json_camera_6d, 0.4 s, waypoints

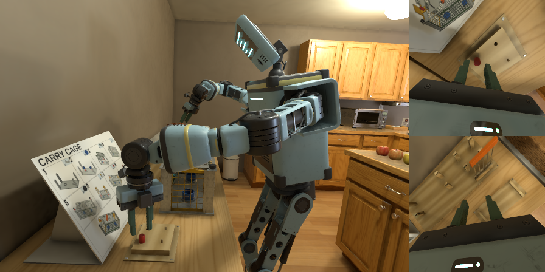R -124 -95 1359, -48 79 39, 49 -12 86, 40. L -172 247 598, -3 98 18, 82 -8 56, 34. Base. Camera 1270, 5 -98 -17
{"right": {"position": [-0.124, -0.095, 1.359], "rotation": [-0.724, -0.606, 0.329, 0.494, -0.123, 0.861], "gripper": 0.040}, "left": {"position": [-0.172, 0.247, 0.598], "rotation": [-0.568, -0.164, 0.806, 0.822, -0.077, 0.564], "gripper": 0.034}, "base": [0.000, 0.000, 0.000]}

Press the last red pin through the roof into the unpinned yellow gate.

{"right": {"position": [-0.124, -0.095, 1.359], "rotation": [-0.724, -0.606, 0.329, 0.494, -0.124, 0.861], "gripper": 0.040}, "left": {"position": [-0.172, 0.250, 0.597], "rotation": [-0.568, -0.163, 0.807, 0.822, -0.074, 0.564], "gripper": 0.034}, "base": [0.000, 0.000, 0.000]}
